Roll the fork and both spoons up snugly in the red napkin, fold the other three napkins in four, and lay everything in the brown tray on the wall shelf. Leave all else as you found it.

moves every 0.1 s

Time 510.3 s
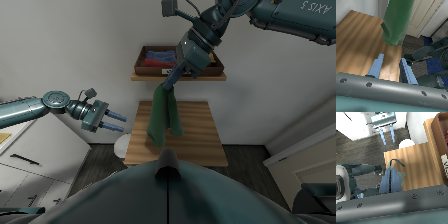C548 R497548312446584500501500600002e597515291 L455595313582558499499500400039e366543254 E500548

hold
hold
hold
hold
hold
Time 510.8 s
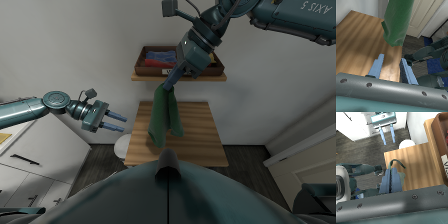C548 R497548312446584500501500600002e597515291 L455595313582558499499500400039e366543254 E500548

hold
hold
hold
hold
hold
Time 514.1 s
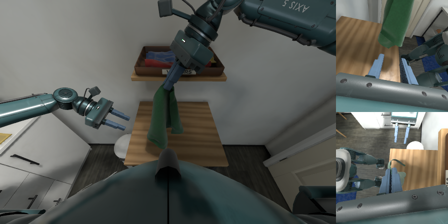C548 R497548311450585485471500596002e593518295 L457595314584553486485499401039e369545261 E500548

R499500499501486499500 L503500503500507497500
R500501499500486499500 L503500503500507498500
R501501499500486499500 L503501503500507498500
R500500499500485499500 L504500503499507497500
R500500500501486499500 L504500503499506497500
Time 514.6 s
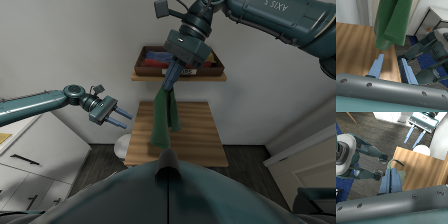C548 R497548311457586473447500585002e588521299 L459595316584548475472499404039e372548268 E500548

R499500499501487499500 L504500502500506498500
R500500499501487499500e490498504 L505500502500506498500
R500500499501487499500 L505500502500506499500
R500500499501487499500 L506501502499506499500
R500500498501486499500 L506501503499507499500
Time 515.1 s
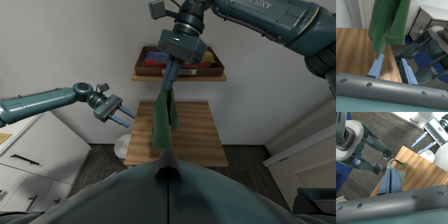C548 R497548310466587465428500569002e582521301 L461595317582546465461499408039e376550274 E500548

R500500499501485499500 L507501503499507499500e511500516
R500500499501485499500 L508500502499507499500
R500500499501485499500 L508500502500507498500
R500500499501485500500 L508501502500507498500
R500501499501486500500 L508501502499506499500
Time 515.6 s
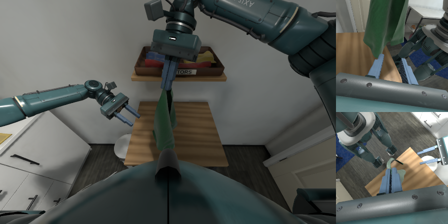C548 R497548310477588459412499547002e576521304 L465595318578543454450500414039e382551281 E500548

R500501499501487499500 L508501502499506499500
R500500499501488499500 L507501502500506499500
R500499499501489499500 L506501502500505499500
R500500499500491500500 L505500502500504499500e508507506
R500500500500493500500 L504500501499503499500e506509503
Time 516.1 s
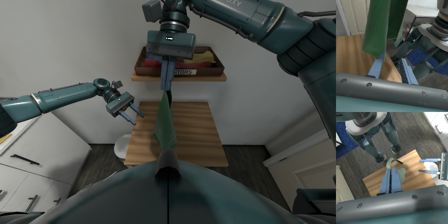C548 R497548309486589456404500529002e570521305 L469596319574541447442500419039e387554287 E500548

R500500500500495500500e497494499 L503501500499502500500
R500500500501497500500e498493499 L502501500500502500500
Re499495499 L501500501
R500500500500499500500
hold
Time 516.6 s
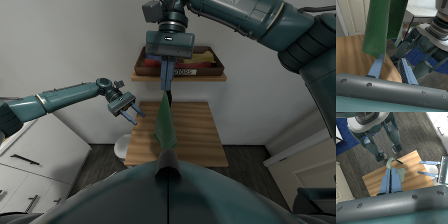C548 R497548310488589456403500525002e569519305 L469596319573541445440500420039e389555288 E500548

hold
hold
hold
hold
hold
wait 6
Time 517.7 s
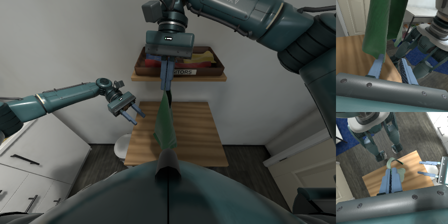C548 R497548310488589456403500525002e569519305 L469596319573541445440500420039e389555288 E500548

hold
hold
hold
hold
hold
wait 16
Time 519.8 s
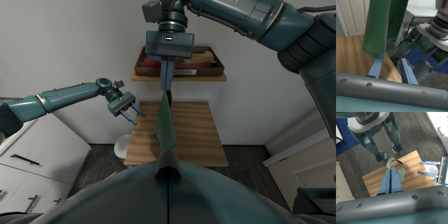C548 R497548310488589456403500525002e569519305 L469596319573541445440500420039e389555288 E500548

L505501493500499500500
L510502486500498500496
L514503482500498500500
L515504481500498500495
L516504482
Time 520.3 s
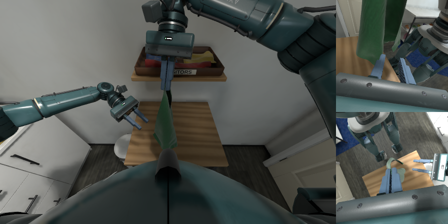C548 R497548310488589456403500525002e569519305 L475597313574541447442500418032e387556285 E500548

L514504485500499500500
L512504488
L511504490
L511504492
L511505492e503501503
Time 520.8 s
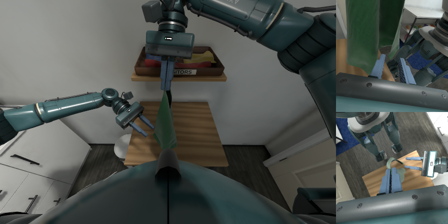C548 R497548310488589456403500525002e569519305 L481599306575541448443500418032e387558284 E500548

L510506493e503500503
L509505494
L508505495
L507504496
L505503497
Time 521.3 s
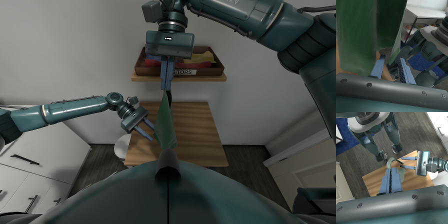C548 R497548310488589456403500525002e569519305 L486602303575541448443500418032e388559285 E500548

L503502498
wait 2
L500500500
hold
L500500500500500500493
hold
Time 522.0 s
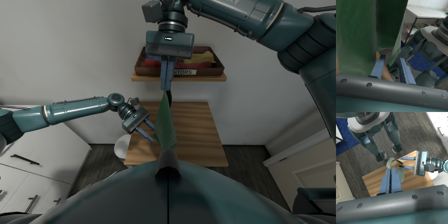C548 R497548310488589456403500525002e569519305 L487602303575541448443500418029e388559286 E500548

L501500500500500500495
hold
hold
L500500501500500500493
hold
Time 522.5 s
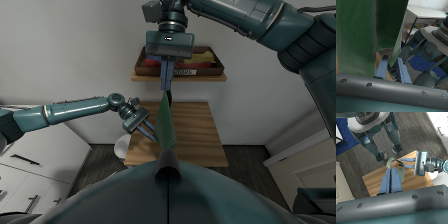C548 R497548310488589456403500525002e569519305 L487603303575541448443500418017e389559286 E500548

hold
L500500500500500500493
hold
L500500500500500500497
hold
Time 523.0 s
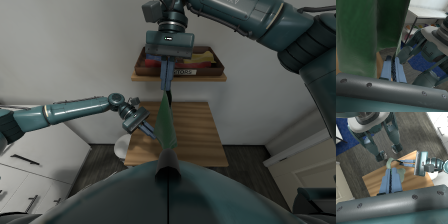C548 R497548310488589456403500525002e569519305 L487603303575541448443500418004e389559286 E500548

L500500500500500500497
hold
hold
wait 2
L500500500500500500504
hold
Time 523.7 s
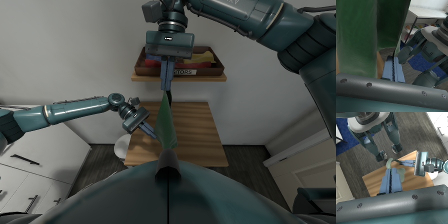C548 R497548310488589456403500525002e569519305 L487603303575541448443500418002e389559286 E500548

hold
hold
hold
R504501499500505500500 L496497500500497502500
R509503498500510500500 L492493500501495504500
R512504498500513500500 L489491500503494505500
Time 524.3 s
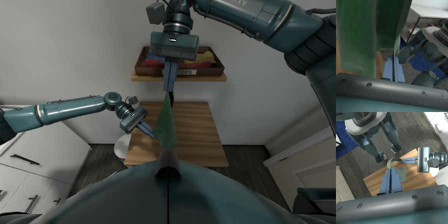C548 R499549309484589457406500534002e573520304 L485601303576544452447499415002e386558284 E500548

R513504498500514500500 L488491501503494506500
R514504498500516499500 L486491501503493507500
R515505498500517499500 L486490501503493507500
R515505498500517500500e528499488 L486489501503492507500
R516505498500517500500 L486489502503492508500
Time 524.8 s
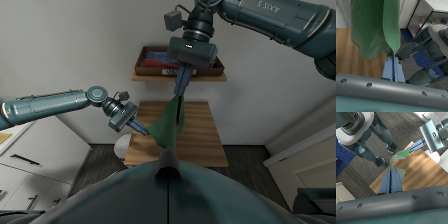C548 R507551308473589464420500560002e586521299 L477595304575557466459498409002e379550277 E500548

R516505497500517500500 L487489501503492508500e488481487
R515506497501517499500 L489488501503492507500
R514507498501517499500 L491488501503492507500
R514507499500517500500 L493488501503493508500
R514508498500517500500 L495487501503493509500
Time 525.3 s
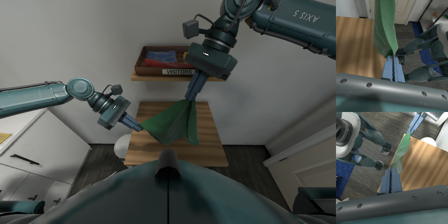C548 R515554306464590474443500582002e600522292 L472589304570569480473499404002e374542271 E500548

R514510498500516499500 L497486500502493509500
R513513498500517499500 L497484500501493510500
R513515498500518500500 L497483501501493511500
R514517498500519500500 L498481501501493511500
R515517498500518499500 L499481501501493511500
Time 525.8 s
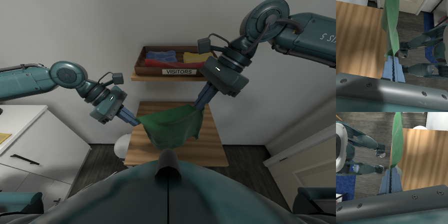C548 R522562305458590487472501596002e611525283 L471580305557581491486498401002e373534271 E500548

R513516497500517499500e518502481 L499482501501493511500
R512516498500516499500 L499484501501493510500
R511514498501514499500 L499486500501494509500
R509513499500512499500 L499487500501495507500
R506509499500509500500 L499490501501497505500
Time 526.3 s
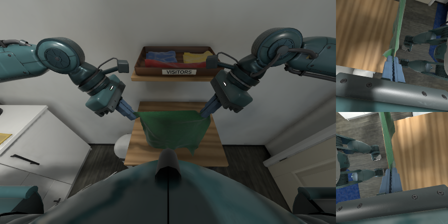C548 R527570304457591498498501600002e618527275 L470572305544590499498500400002e377527275 E500548

R504506499500505500500 L499494501500498503500
L499497501500499502500
R501501500500501499500 L500499500
hold
hold
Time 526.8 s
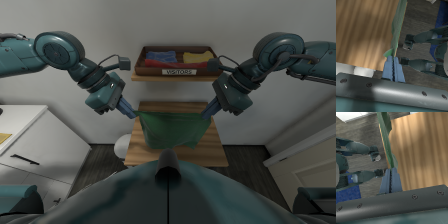C548 R528571304458591500501500600002e619527273 L470571305542591499499500400002e378525276 E500548

hold
hold
hold
hold
hold
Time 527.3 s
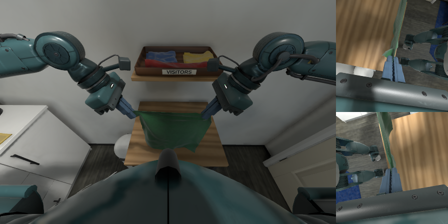C548 R528571304458591500501500600002e619527273 L470571305542591499499500400002e378525276 E500548

hold
hold
hold
hold
hold
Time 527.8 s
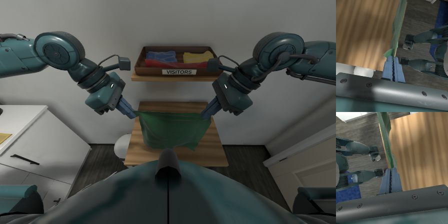C548 R528571304458591500501500600002e619527273 L470571305542591499499500400002e378525276 E500548

hold
hold
hold
hold
hold
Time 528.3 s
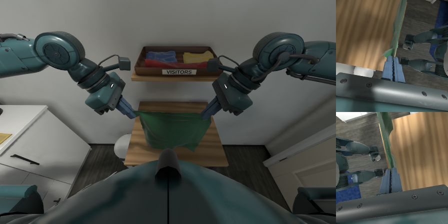C548 R528571304458591500501500600002e619527273 L470571305542591499499500400002e378525276 E500548

hold
hold
hold
hold
hold
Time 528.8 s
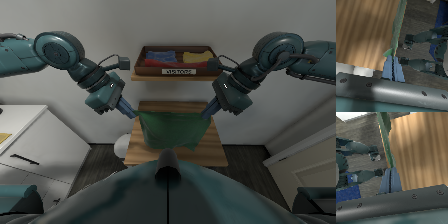C548 R528571304458591500501500600002e619527273 L470571305542591499499500400002e378525276 E500548

hold
hold
R500502499500500503500 L500503499500500504500
R500505498500500507500 L500507498500500508500e509490509
R501508496500500510500 L501509496500500511500
R501509496500500511500 L500510496500500513500
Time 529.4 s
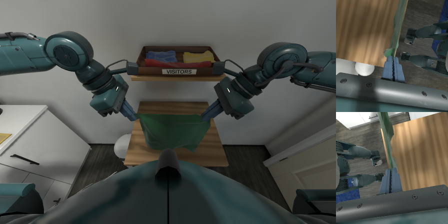C548 R528573303448586500501500600002e622531269 L470574304531595500499500400002e381522279 E500548

R500509496500500512500 L500511496500500514500
R499510496500500512500 L500511496500500514500
R499509496500500511500 L501510496500500513500
R500508496500500509500 L501508496500500511500
R500505497500500507500 L500506497500500508500
